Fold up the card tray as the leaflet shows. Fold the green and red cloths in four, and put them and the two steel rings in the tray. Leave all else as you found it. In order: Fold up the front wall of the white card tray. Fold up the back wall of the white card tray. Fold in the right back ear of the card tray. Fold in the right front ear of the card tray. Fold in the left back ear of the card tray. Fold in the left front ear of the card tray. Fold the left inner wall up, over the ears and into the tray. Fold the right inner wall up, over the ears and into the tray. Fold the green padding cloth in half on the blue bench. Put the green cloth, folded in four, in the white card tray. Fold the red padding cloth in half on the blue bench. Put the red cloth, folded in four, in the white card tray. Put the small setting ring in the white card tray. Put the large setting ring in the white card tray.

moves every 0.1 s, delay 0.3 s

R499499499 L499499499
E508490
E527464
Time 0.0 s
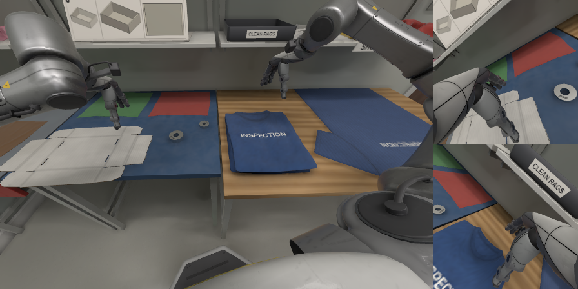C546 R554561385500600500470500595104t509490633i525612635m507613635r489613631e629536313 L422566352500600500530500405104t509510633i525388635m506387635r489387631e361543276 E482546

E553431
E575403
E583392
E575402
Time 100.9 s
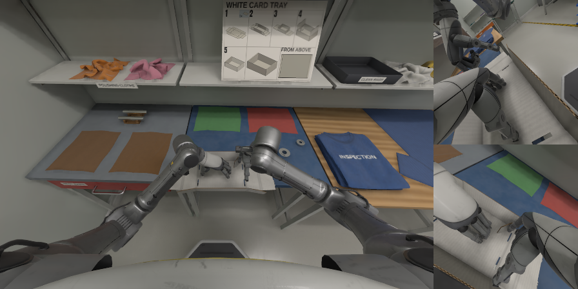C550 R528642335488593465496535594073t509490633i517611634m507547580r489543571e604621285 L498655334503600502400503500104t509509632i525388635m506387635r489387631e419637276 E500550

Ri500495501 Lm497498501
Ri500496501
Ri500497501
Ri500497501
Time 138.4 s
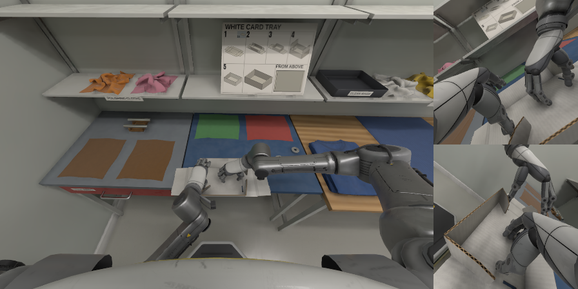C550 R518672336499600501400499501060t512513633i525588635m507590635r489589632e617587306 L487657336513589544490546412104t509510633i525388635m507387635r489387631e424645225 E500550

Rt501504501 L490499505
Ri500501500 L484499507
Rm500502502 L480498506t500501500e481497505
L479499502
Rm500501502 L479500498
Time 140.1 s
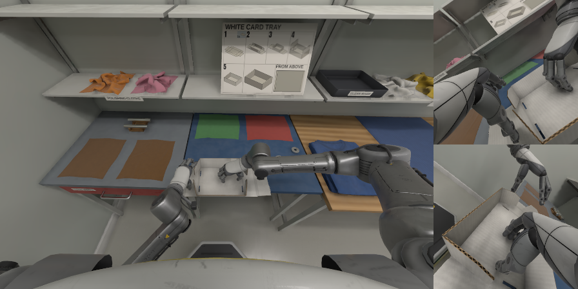C550 R518672337500600500400500501060t512513634i525589635m507590635r489589632e617587306 L470656335513589544490546412104t509511633i525388635m507387635r489387631e408640222 E500550

Rm500499502 L483496494504513498500i500509500m500511500r500511500
L483497494503513498500t498512497i500510500m500511500r500511500
Rt501506500 L483499493503513498500t498512499i500506500m500510500r500505500
Rm500499501 L485501493504513498500i500505500m500505500r500505500
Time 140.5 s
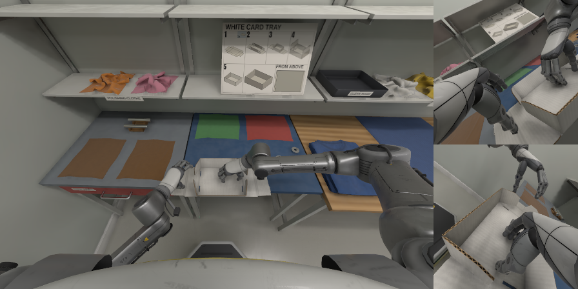C550 R518672337500600500400500501060t512513634i525588635m506589635r489589632e617587306 L463655332524585546474552418081t511498635i525401635m507401635r489401631e391632220 E500550

L487504492504513498500t500497501i500501500m500499500r500504500
L487506491504513498500t501484502i500504500m500500499
L487506491504513498500t500498500i500501500m500502500r500501500
Rt501507499m500498501 L488506491504514498500t500500499i500503500
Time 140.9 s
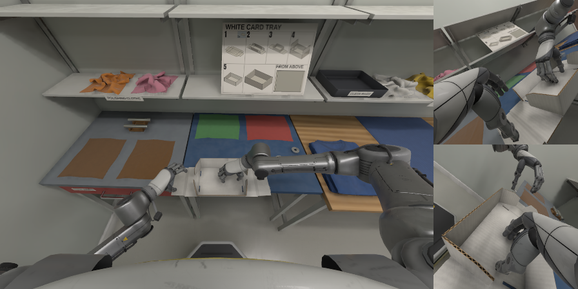C550 R518672337500600501400499501060t512512634i525589635m506589635r489589632e617587306 L457654329535582545461557428082t509510633i525410635m507413635r489410631e377622220 E500550

Ri499500500 L488506491503514498500t500501499
L488506491503513498500t501493500
Rt501507500 L488506492503513498500t502490500r500501500
L488506492504513499500t502489500
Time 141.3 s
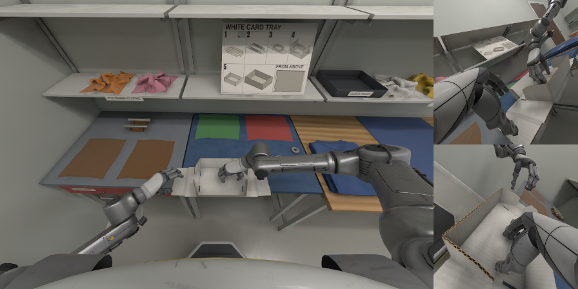C550 R518672337500600501400500501060t512512634i525589635m506589635r489589632e617587306 L452656325546578542449562440074t510503634i525413635m507414635r489413631e369614220 E500550

L488506492504513499500t502489500
L489509492503513498500t500496500i500502500m500501500
Ri500499500 L491515494503512498500t501485499i500509499m500505499e498500516
L494523497503511499500t500499500i500499500m500499500e504508517
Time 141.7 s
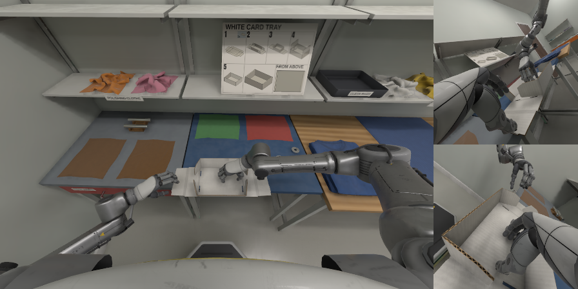C550 R518672336499600500400499501059t512513634i525589635m506589635r489589632e617587306 L447659321556575536441566455063t511494634i525414635m507414635r489414631e364608224 E500550

Rm500498502 L498530501502510499500t500499500i500498500m500499500
L500527502501507500500t500502501i500495501
Rt501508501 L501513502m500499500
L501503500t500499500
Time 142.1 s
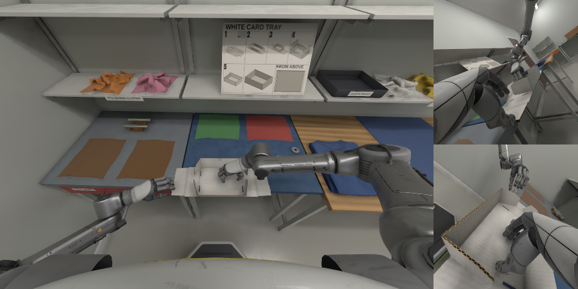C550 R518672336499600500400499501059t512513634i525589635m506589635r489589632e617587306 L443665318564571530436570470047t513482634i525420635m506417635r489414631e363608230 E500550

hold
Rm500499501
L506499502
Rt501507499i500501500 L515499504
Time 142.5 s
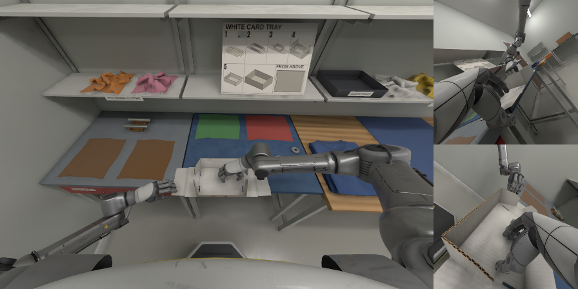C550 R518672336500600501400500501058t512513634i525588635m506588636r489589632e617587306 L443672319566571527434571474053t513484635i525415636m507414635r489414631e365611235 E500550

L520499505
L518499503
L512495502
L506489502
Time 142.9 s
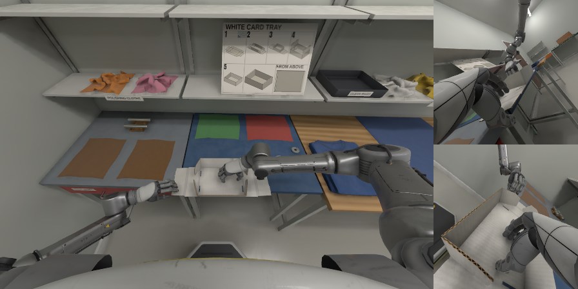C550 R518672337500600501400500501058t512514635i525588635m507588635r489589632e617587306 L444672319565571527434571474054t513484634i525415636m507414635r489414631e366612236 E500550

L503482503500502500500
L503476505500504500500
L506472507500506500500
L511470508499508501500t500499500
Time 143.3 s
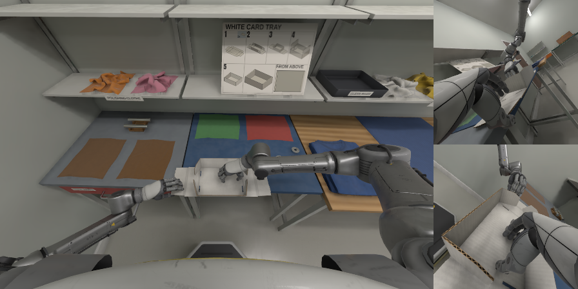C550 R518672336500600501400500501059t513514634i525588635m507589635r489589632e617587306 L451671321565571527434570474054t513484634i525415636m507414635r489414631e366613237 E500550

L515470509499509502500
L519471509499509503500
L523473509500509502500t500497500
L525476509500509502500
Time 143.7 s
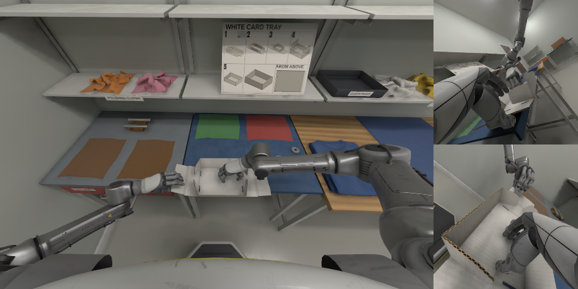C550 R518672337500600501400500501059t513514634i525588635m507589635r489589632e617587306 L453659323567572521431570479055t513485634i525415636m507414635r489414631e362607244 E500550

L527480509499509503500
L529483508499510503500t501497499
Rm499498501 L531486508500508502500
L533490507500504502500t501497500
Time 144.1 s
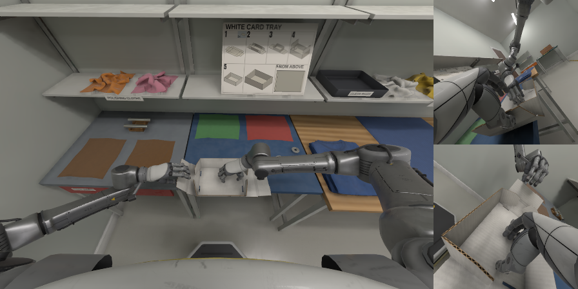C550 R518672336500600501400500501059t512513634i525588635m507589635r489589632e617587306 L461649326566574513427567487055t513486634i525415636m507414635r489414631e360601258 E500550

L533495506500501503500
Ri501501501 L531498505500500503500
Rt501506500 L523500504
L512500502
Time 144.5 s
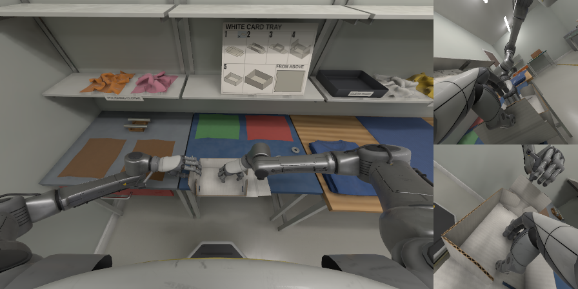C550 R518672336500600501400500501059t512513634i525588635m506589635r489589632e617587305 L475642329564577504423564496053t513484633i525415636m507414635r489414631e364598273 E500550

hold
hold
Rm500498501
L491499501500502500500
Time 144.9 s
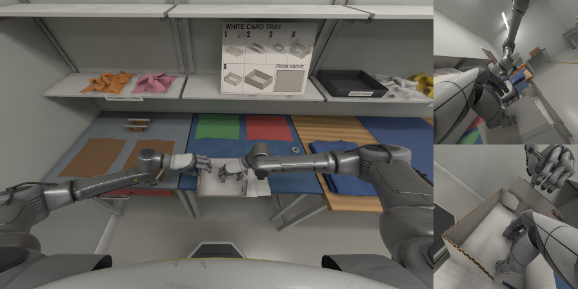C550 R518672336499600500400499501058t513514634i525588636m506589635r489589632e617587305 L484642331561579504421561496053t513483634i525415636m507414635r489414631e368599281 E500550

Ri501502500 L474499502500505500500t500499500
L462503504500506500500
L458510504
L460518504
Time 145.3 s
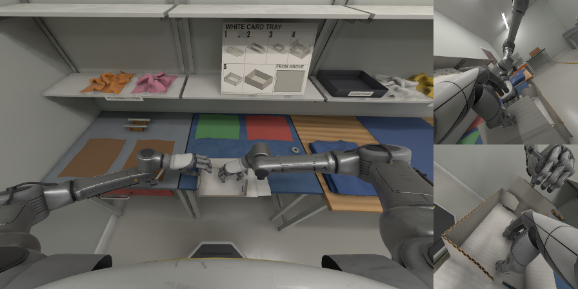C550 R518672336499600500400499501058t513514634i525588636m507589636r489589632e617587305 L483642331561579503421562496053t513483634i525415636m507414635r489414631e367598280 E500550

L464525504
Rt501506499i500502499 L467520505500500501500t500501500
L469506505500500502500
L470497504500500503500
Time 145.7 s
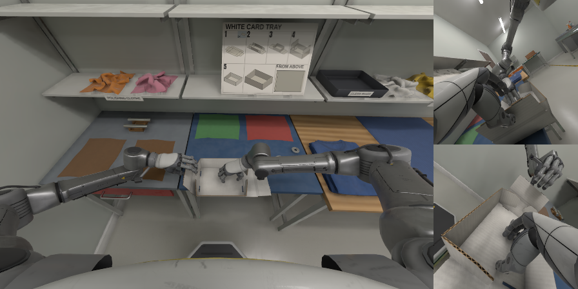C550 R518672336499600500400499501058t513514634i525588636m507589635r489589632e617587305 L468644332562579500421562501052t513483634i525415636m507414635r489414631e363595275 E500550

Rt501506500i500499500m499498501 L471494504500500503500
L471497503500500504500
L472502502499501504500
L476509501499501505500
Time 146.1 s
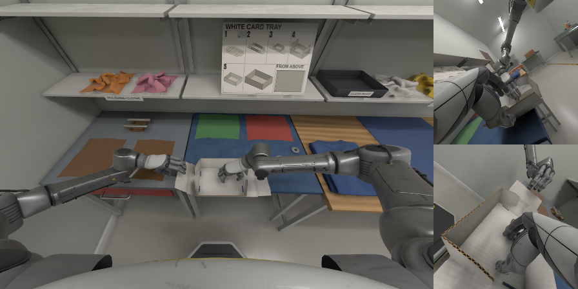C550 R518672336499600501400499501059t513513633i525590635m507588635r489589632e617587305 L454650334561579500421561501053t513484634i525415636m507414635r489414631e360593272 E500550

L482517500500500505500
L491523500500500505500
Rt501507501i500499501 L500527500500500505500
L503522500500500504500
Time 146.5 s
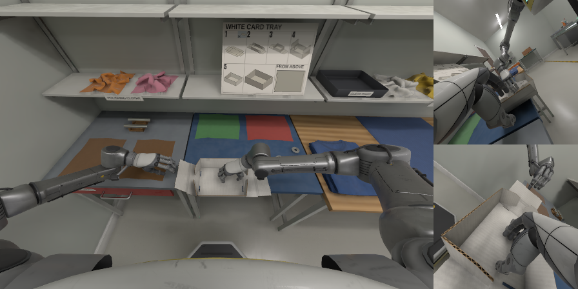C550 R518672336500600501400500501059t512513634i525589635m506588635r489589632e617587305 L441651336556583500417556501053t513484634i525415636m507414635r489414631e357588271 E500550

L503511499
Rm500499501
L501499500
hold
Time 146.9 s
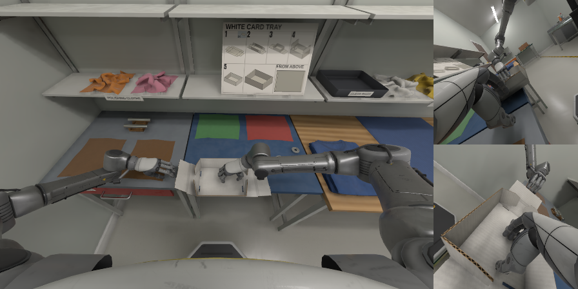C550 R518672336500600500400500501059t512513634i525589636m506588635r489589632e617587305 L438661336551586500414551501053t513484634i525415636m507414635r489414631e359591272 E500550

hold
Rt501506499
Ri499498500
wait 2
L512496500
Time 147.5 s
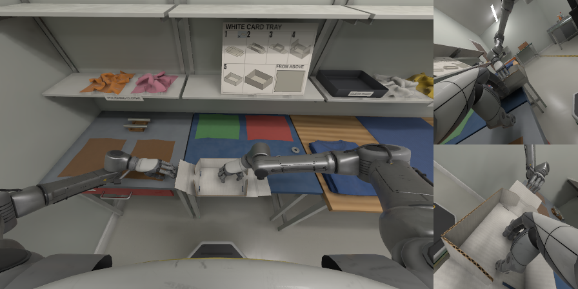C550 R518672336500600500400500501059t512514634i525589636m506588635r489589632e617587306 L438662336550586500414550501053t513484634i525415636m507414635r489414631e360591273 E500550

Rt501506500 L524492500
Rm500500501 L529489500500500497500
L528488499500500493500
L528490499500500490500
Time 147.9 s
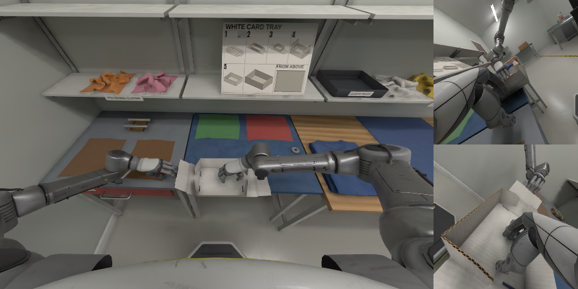C550 R518672336499600500400499501058t512513634i525588636m506588635r489589632e617587305 L442661336550586500414550501053t513484634i525415636m507414635r489414631e360591273 E500550

L528492499500500490500
Ri499498499 L529494500500500489500
L529495500501500489500
L529499500501500489500m500499501
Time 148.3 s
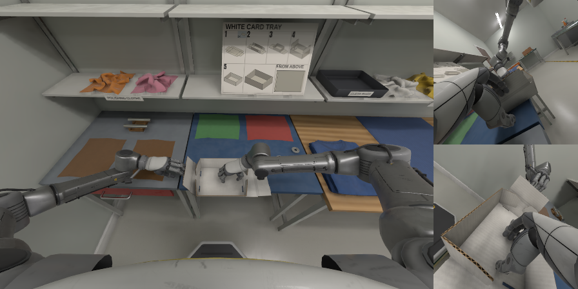C550 R518672336499600500400499501058t513513634i525589636m506588635r489589632e617587306 L454656336559581499419559501053t513484634i525415636m506415635r489414631e362595274 E500550

Ri500501500m500500501 L528501500500500491500
L526503500500500494500
Rt501505500 L524505500500499497500
Ri501502501 L521507499500499501500i500498500
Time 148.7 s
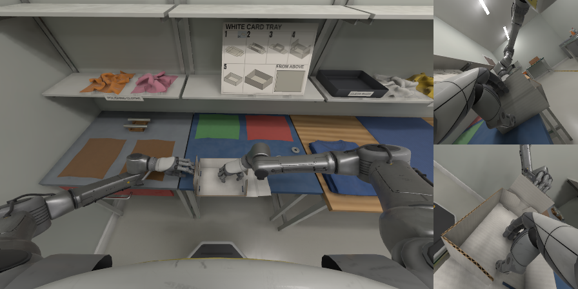C550 R518672336500600501400500501057t513514634i524587635m506589635r489589632e617587305 L466655336571570500430571501053t513484634i525415636m507415635r489414631e369604274 E500550

L518508499500500506500
Rt501504501 L516508500500500511500m500499500
Ri501503501 L515508500500500515500
L510507500500500515500
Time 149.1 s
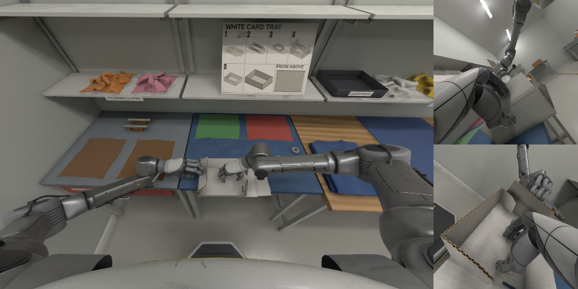C550 R518672336500600501400500501057t513514634i524587635m507589635r489589632e617587305 L475657336573569500431573501052t513484634i525416636m506414636r489414631e374610276 E500550

Ri502503500m500499501 L506505500500500513500
Ri502504500 L505506500500500511500
Rt501503500 L506508500500500511500
Li500501500m500498503
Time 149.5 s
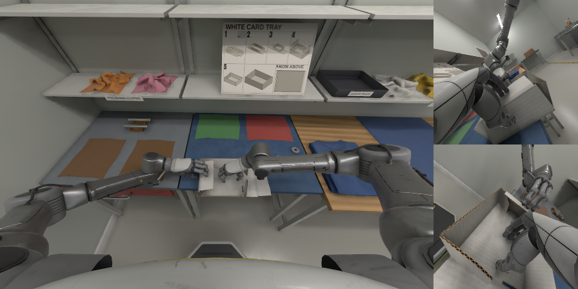C550 R518672336500600500400500501057t513515635i524587636m507589635r489589632e617587306 L479660336559581500419559501053t513484634i525414636m507415634r489414631e374606282 E500550

L505510499499500505500m499497503
Rt501503499i500504500 L504511499
hold
Lt500498500i500502500m500498503r500502500
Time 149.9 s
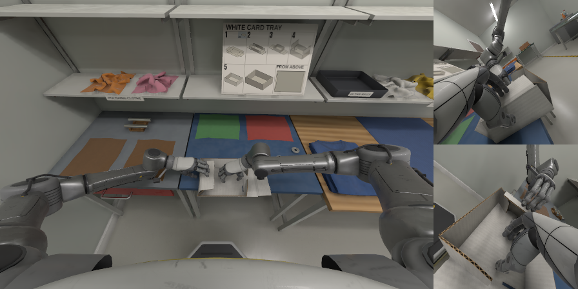C550 R519672337500600501400500501058t512514634i525588635m507588635r489589632e617587306 L480659336551586500414551501053t513484634i525414635m507416633r489414631e373600288 E500550

L504508499500500501500t501495500i500505500m500502502r500505500
L503505499500500498500m500503502r500505500
Rm500500501 L501503499499500497500
L499501499499500496500t499500500i501500500m500498502
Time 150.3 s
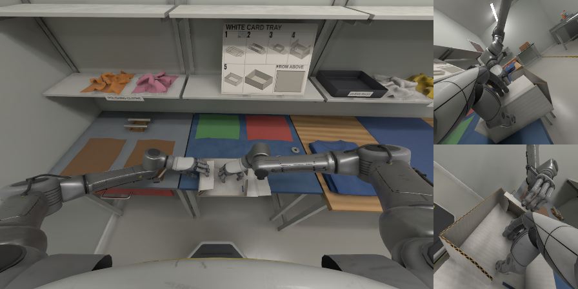C550 R518672337499600501400499501058t513513634i525588635m507588635r489589632e617587306 L480659336552586500414552501052t513483634i525414635m507416633r489415631e373600288 E500550

Rt500503501m500500502 L497501499500500495500t500492499i500504500m500500501
Ri499504501 L496500500500500494500t501483497i499508499m500503500
Rt500502501 L495501500500500495500t502476494i499513498m500506499
Ri499501500 L494502500500500496500t499506500i500501500m500502500
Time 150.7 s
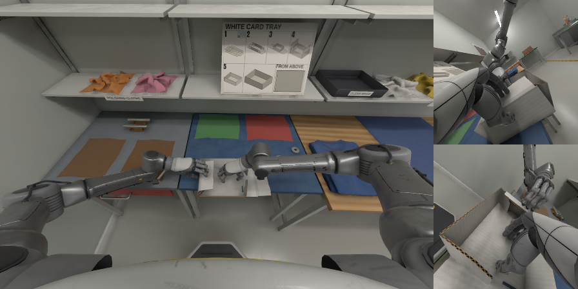C550 R518672336499600500400499501058t513514633i525588635m507589635r489589632e617587305 L480659336558581500419558501045t514479634i525417635m507418635r489419631e373603284 E500550

Lt497514503m500500501
Lt497519503i501496501
Ri500499500 L500501500500500500500t499507501
Rt500502500m500500501 Lt500501500i500499500
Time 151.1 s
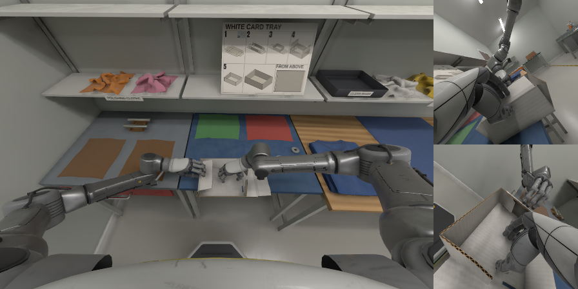C550 R518672336499600500400499501059t513514634i525591636m507589636r489589632e617587306 L478659336564577500423564501029t516467632i524422635m507421634r489419631e374607280 E500550

Ri500498500
Lt500501500i500499500m500497501r500498500
Rt500502500i500497500m500501501 L499499499500500499500t499505500i500495500m500493501r500495500
L496496499500500498500t499508500i500492500m500488500r500492500
Ri501497500 L494494500499500497500t498510500i500490500m500484500r500490500
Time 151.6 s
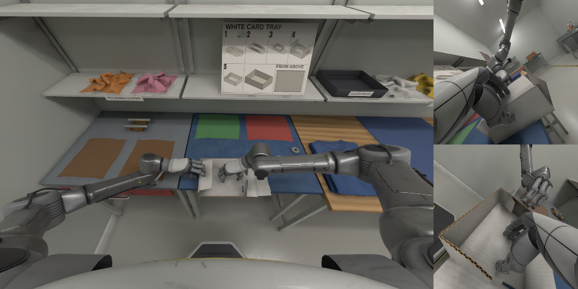C550 R518672336500600501400500501059t513514634i524591636m507588635r489589632e617587305 L477659336564577500423564501043t514479634i525420635m507420635r489419631e374607280 E500550

Ri501496500 L493494500499500496500m500486500
L493496500500500496500m499490500
L493497500500500496500i500498500
Ri500496500 L495498500500500496500m500499500
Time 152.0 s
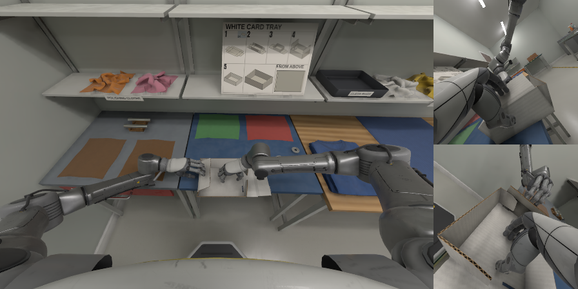C550 R518672336500600500400500501059t512513634i524591636m507588635r489589632e617587305 L476657336567575500425567501059t513486634i525412635m507410635r489411631e373607278 E500550

Rm499502501 L497499500500500497500m500501500
Ri500495499 L499501500500500498500m500503500
L500502500500500498500m500504500
Lm500505500
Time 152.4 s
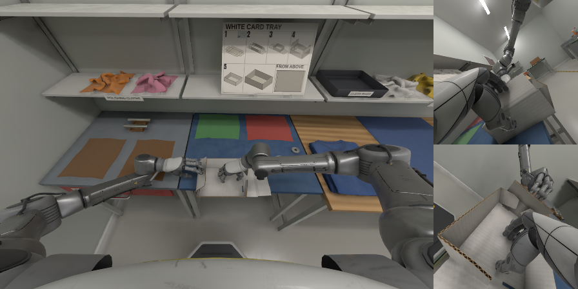C550 R518672336500600500400500501059t512513634i525590636m507588635r489589632e617587305 L473655336571570500430571501070t512491634i525408635m506401635r489408631e372608276 E500550

Ri500500501 L502501499m501504500
Rt500501500i500503501 L502501500m501504500
Lm500502500
Ri500504501
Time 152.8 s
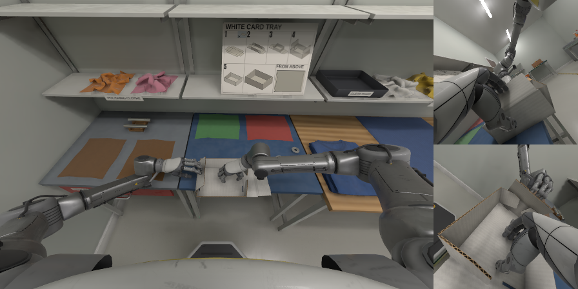C550 R518672336500600500400500501057t513514634i525585635m506589635r489589632e617587306 L472656336573568500432573501068t512491634i525408635m506405635r489408631e373609275 E500550

Li500501500
Ri500505501 L501500500
Rt500500499i500506500 L504502500
L507503500
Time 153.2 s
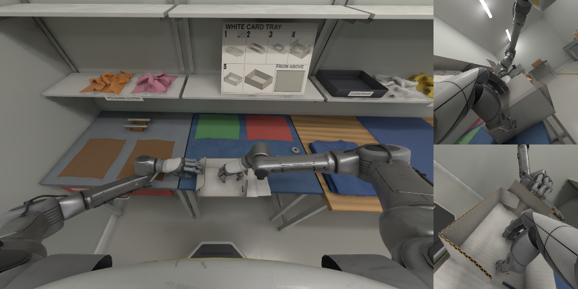C550 R518672336500600500400500501057t513514634i525585635m506589635r489589632e617587306 L473656336573568500432573501067t512491634i525407635m506408635r489408631e373609275 E500550

Rt500499500i499507500 L508504500500500501500i499501500
Rt500500501i499508500m500501502 L508505499500500503500
L507505499500500503500
Ri500506500 L506505500500500503500
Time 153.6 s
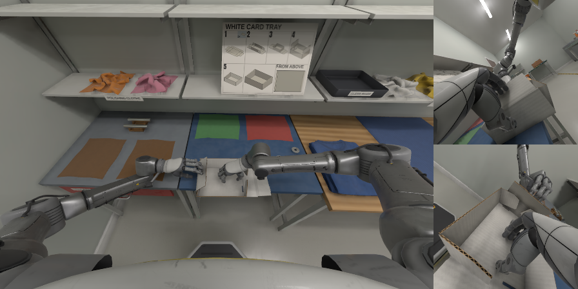C550 R518672336499600500400499500057t513514633i525585635m506589635r489589632e617587306 L474656336573568500432573501067t512491634i525408635m506408635r489408631e374610276 E500550

Ri501501500 L506506500500500503500
Ri501497500 L506506500i501500500m501502501
Rt500502500i500499500m500501501
Rt500506500i500497500m500499500 L502502500500500501500
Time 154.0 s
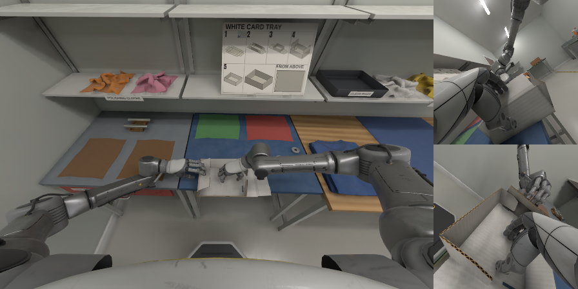C550 R518672336500600500400500501061t512513634i524593635m506588635r489589632e617587306 L477658336571570500430571501067t512491634i524408635m506407635r489408631e375610277 E500550

Rt501510499i500496500m500498500
Rt500509500
Rt500508500 L501502499
Rt500508500 L501504499
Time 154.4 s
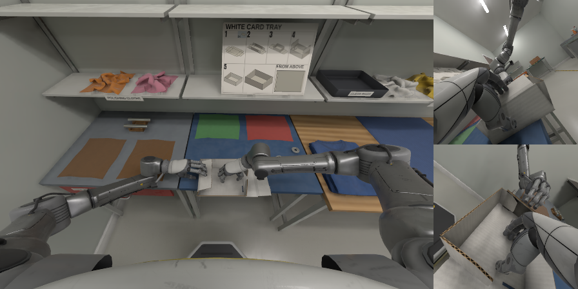C550 R518672336500600501400500501060t512513634i525592635m506588635r489589632e617587305 L478660336570571500429570501067t512491634i525408635m507407635r489408631e376611278 E500550

Rt500507500i500497500m500498500 L501505499m499502500
Rt500506499 L501506499
Rt500505500 L501507499
Rt500505500m500499500 L501507500500500503500m500504500
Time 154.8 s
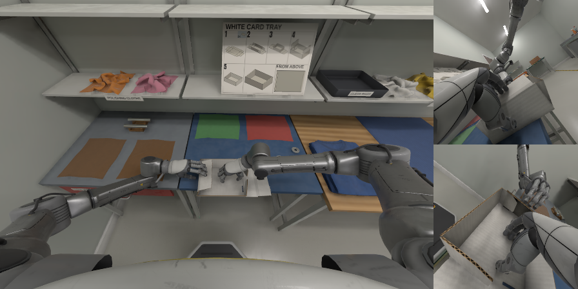C550 R518672336500600500400500501060t513514634i525592635m506588635r489589632e617587306 L478660336570571500429570501067t512491634i525408635m507406636r489408631e376611278 E500550

Rt500505500 L501506500i499501500m500506500
Rt500505500 L501507500
Rt500505500 L501507499m500508500
Rt500505500 L501506499m500509500
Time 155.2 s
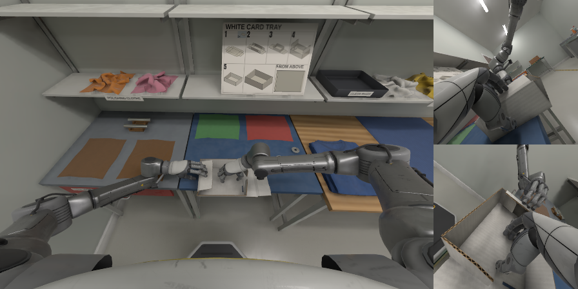C550 R518672336500600500400500501060t513514634i525592635m507588635r489589632e617587306 L478662336570572500428570501069t512491634i525407635m507404635r489408631e377612278 E500550

Rt500505500 Li500503500m500510500
Rt500505500 L501505500499500503500i500504500m500511500
Rt500505500 Lm500512500
Rt500505500 Li500504500m500513500
Li499505501m499514500
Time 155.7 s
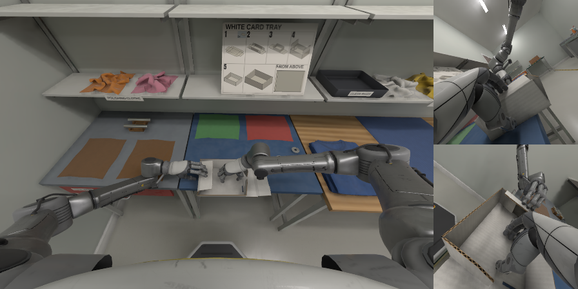C550 R518672336500600500400500501060t513514634i525592635m507588635r489589632e617587306 L477662336570572500428570501070t512491634i525406635m507403635r489408631e377612278 E500550

L500507499
L499508499i499505500m499515499
L499509500m500516499
L499509500500500505500i500506500m500517499
L498508500i500506500m500517498
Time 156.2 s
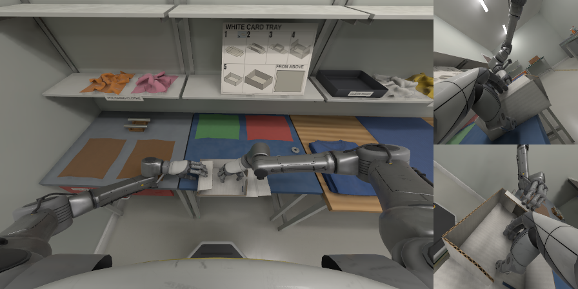C550 R518672336500600500400500501060t513514634i525592635m507588635r489589632e617587306 L478662336570572500428570501069t512491634i525407636m507404636r489408631e377612278 E500550

L497506500500499505500m500516498
L497505500500499505500m500514497
Rt500505500 L498504500
Rt500505500 L499504500499500503500
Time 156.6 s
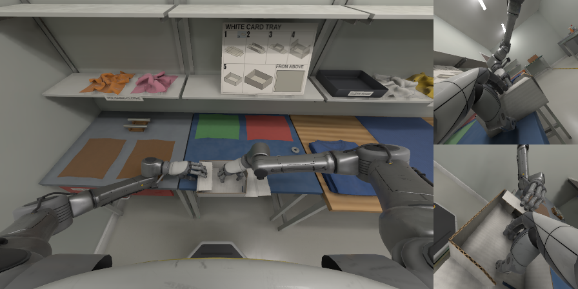C550 R518672336500600500400500501060t513514634i525592635m507589635r489589632e617587306 L477664336568573500427568502067t512491634i525408636m506407636r489408631e377611278 E500550

Rt500505500 Li500501500m500509498
Rt500505500 Li501500500m500508499
Li500499500
Lt500499500i500501500m500506500r500502500
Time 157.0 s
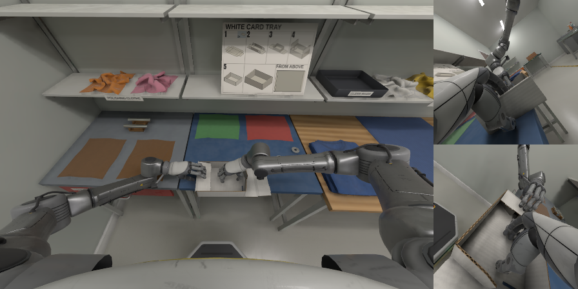C550 R518672336500600500400500501060t513514634i525592635m507589635r489589632e617587306 L476665336565576500424565501063t512491634i525411635m507412635r489408631e376610279 E500550

L501502499500500503500t501496500i500501500m500501500r500505500
L503501499500500505500t501492500i500501500r500509500
L505501499500500508500t502490500m500501500r500510500
L506500500500500510500t502489500m500500501r500511500
L505500500500500512500t502490500r500499500
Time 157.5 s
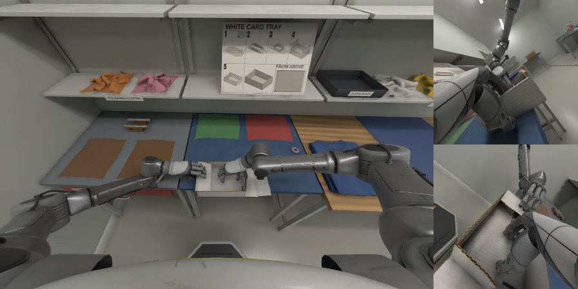C550 R518672336500600500400500501060t513514634i525592635m507589634r489589632e617587306 L476665336564577500423564501062t512489634i525410635m507411635r489411631e376610279 E500550

L504502500500500512500t502490500
L504503499499500513500t500498500m500501500r500501500
L505504499499500513500t500498499i500505500m500504500r500501500
L505506499499500513500t499499499r500501500
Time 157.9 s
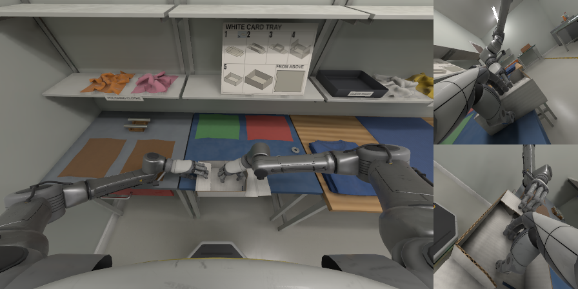C550 R518672336500600500400500501060t513514634i525592635m507588634r489589632e617587306 L478664336553585501415553501050t514476634i525411635m507410636r489415631e374604284 E500550

L504507499499500514500t500498499m500505500
L503509499500500515500t500498499r500501500
Rt500505500 L503512499500500515500t500498499
Rt500505500 L501514499499500515500t500498499
